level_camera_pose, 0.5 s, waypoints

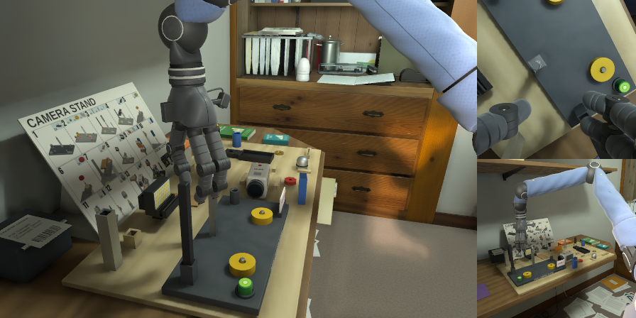R -77 286 566, 4 100 -6, 61 -7 -79, 54, tips 0 -39 176, 15 37 178, -15 38 178. Base. Camera 461, 0 39 92, 100 0 0
R481571391504600494561493421054t500500500i500500500m500500500 B500500500

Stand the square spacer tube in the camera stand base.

R457587394502600497554496416055
